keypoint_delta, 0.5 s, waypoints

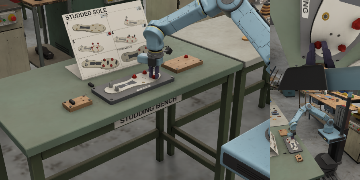R 69 690 1495, 0 100 1, -88 0 48, 16. Base. Camera 1608, -1 45 89, 100 3 0

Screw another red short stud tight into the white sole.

R496500497478500499522500500 B500500500
